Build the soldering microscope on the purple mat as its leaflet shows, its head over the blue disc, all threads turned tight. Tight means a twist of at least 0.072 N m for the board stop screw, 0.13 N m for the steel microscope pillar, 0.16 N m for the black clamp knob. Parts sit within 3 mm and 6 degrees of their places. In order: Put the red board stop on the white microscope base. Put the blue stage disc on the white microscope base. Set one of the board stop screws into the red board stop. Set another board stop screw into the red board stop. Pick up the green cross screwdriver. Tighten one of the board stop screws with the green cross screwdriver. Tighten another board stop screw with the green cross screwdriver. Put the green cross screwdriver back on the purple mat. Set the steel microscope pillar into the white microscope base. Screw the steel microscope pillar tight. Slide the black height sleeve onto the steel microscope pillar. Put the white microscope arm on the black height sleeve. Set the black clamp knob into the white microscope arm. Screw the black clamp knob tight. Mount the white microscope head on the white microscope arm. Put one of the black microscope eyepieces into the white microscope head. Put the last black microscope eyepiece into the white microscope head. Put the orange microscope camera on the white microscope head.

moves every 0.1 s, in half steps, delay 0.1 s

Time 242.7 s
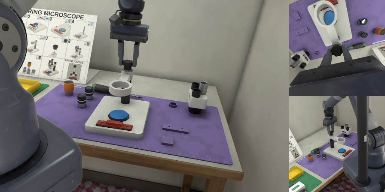C525 R491559431500600500401500515038e468444371

hold
R500500498500490500500
R498500498500450500500
R498498498500406500500
R500498498500386500500
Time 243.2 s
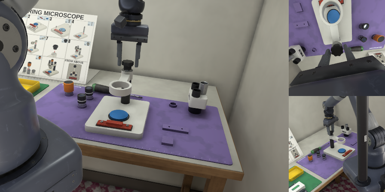C525 R491559431500600500401500490044e468445371

R500498498500380500500
R500498498500380502500
R500498498500378502500
R500500498500382500500
R500500498500382500500
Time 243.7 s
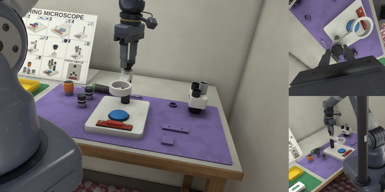C525 R491559431499600500466500406044e468445371

R500498498500380500500
R500498498500380500500
R500498496500380500500
R500500498500382500500
R500500498500382500500
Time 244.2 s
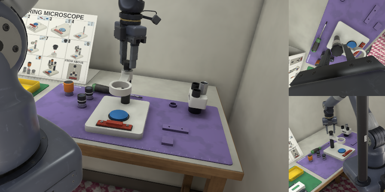C525 R491559431500600500569500428044e468445371

R500498498500378500500
R500498498500382500500
R500498498500382500500
R500498498500382500500
R500498498500380500500
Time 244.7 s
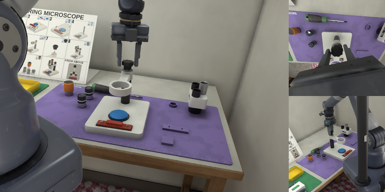C525 R491559431500600500595500532044e468445371

R502500498500380500500
R502500498500380500500
R500498498500382500500
R500498498500382500500
R500498498500380500500
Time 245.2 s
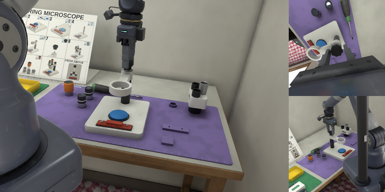C525 R491559431500600500512500599044e468445371

R500500498500382500500
R500498498500382500500
R500498498500390500483
R500498498500430500500
R500500498500476500500
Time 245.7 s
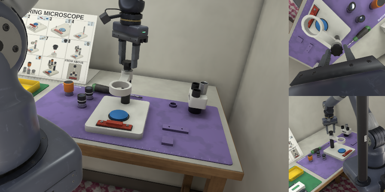C525 R491559431500600500420500560039e468445371

hold
R500500498500508500500
R500500498500550500500
R500500498502594500500
R500500498502614500500
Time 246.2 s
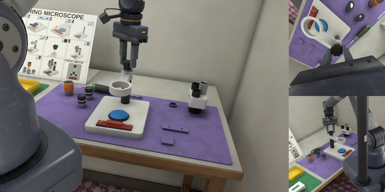C525 R491559431500600500434500575037e468445371

R500500498500620500500
R500500500500620500500
R500500500502618500500
R500500500502618500500
R500500500500618500500
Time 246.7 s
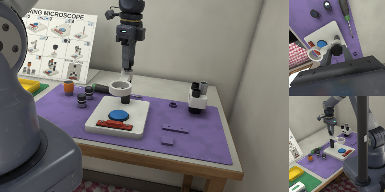C525 R491559431500600500539500592037e468445371

R500500500500620500500
R500500500502620500500
R500500500502618500500
R500500502500618500500
R500500502500620500500
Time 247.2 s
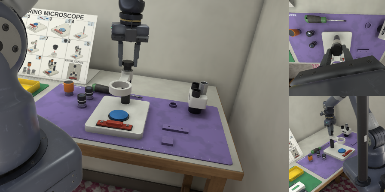C525 R491559431499600500600501505037e468444371

R500500502502620500500
R502500500500620500500
R502500500500618500500
R502500500500618498500
R502500500500618498500
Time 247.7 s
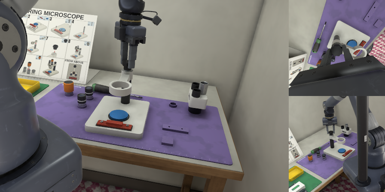C525 R490559431499600500549500413037e468445371

R502500500500622500500
R502500500500622500500
R502500500500618498500
R502500498500618500500
R502500498500618500500
